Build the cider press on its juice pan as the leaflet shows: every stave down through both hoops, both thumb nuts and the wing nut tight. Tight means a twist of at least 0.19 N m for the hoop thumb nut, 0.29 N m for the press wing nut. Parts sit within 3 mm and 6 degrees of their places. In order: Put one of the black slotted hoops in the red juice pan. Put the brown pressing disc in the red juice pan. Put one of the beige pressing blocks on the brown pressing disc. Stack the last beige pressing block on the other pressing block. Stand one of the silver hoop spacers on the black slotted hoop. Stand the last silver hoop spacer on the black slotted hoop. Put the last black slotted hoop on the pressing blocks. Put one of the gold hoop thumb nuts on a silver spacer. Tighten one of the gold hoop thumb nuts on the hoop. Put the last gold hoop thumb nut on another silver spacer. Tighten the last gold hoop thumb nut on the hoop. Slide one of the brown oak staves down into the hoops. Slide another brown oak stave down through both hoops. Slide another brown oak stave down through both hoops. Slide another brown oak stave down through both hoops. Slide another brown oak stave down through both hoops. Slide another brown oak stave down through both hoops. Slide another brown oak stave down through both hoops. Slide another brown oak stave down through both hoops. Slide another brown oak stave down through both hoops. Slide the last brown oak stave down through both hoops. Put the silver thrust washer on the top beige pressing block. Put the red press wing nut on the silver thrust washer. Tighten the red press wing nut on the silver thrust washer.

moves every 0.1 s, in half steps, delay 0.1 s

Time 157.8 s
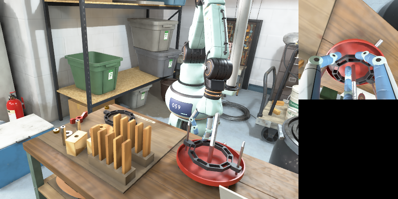C523 R558609428494599491583500445040t500472647i525514647m476514646e560484494

R512522495
R502524498
R500524500
R500516500
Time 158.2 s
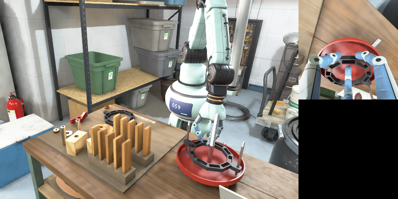C523 R560613427495599489584499445040t500472646i525514647m476514646e560486492

R500506500
hold
hold
Rt500506500i495497500m505498500
Rt500512500i490494500m510494500
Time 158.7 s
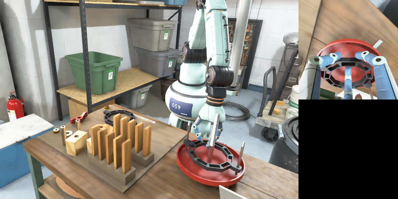C523 R560615427495599489584498445038t500473647i524514647m476514646e560487491

Rt500512500i490494500m510494500
Rt500512500i489494500m510494500
Rt500505497i493497496m507496496
Rt500515490i481490487m521488486
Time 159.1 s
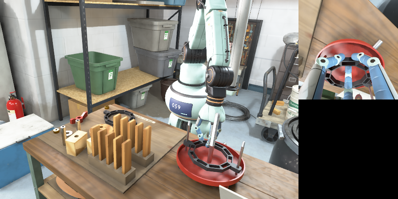C523 R560615428495599489584498445023t500482648i516508648m481511649e560487491

Rt500524483i471485476m533480474
Rt500525483i471486476m535479471
Rt500524485i472489478m536478472
Ri474491479
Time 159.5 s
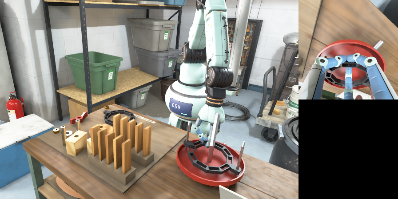C523 R559616428495599489583499445013t500487643i509498642m482512646e560487491

Ri475492480
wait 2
R502496498498498498500
R500500498496498494500
R500502500496498494500
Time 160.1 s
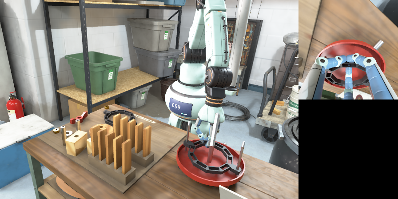C523 R559616428496599488583497444013t500487643i508497642m482512646e560487491

R500506500496498494500
R500508500496498494500
R500510500496498494500
R500512500496498494500
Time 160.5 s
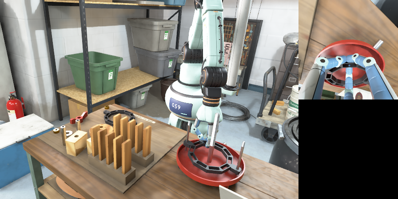C523 R559616428500599485583491444012t500488643i507497641m482513646e558487492

R502514502498498494500
R502512500500498496500
hold
hold
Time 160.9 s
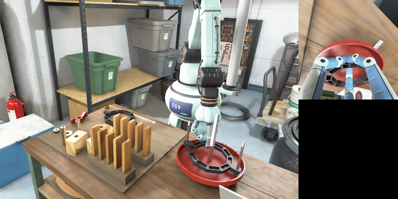C523 R559617428503599483582488444011t500489642i507497641m482514646e557487492

R500506500500498500500t500517490i481493485m532478476
R500502500t500505498i495501496m519486489
R500502500t500490503i512510504m501495498
R500500500t500484505i518514506m495499500
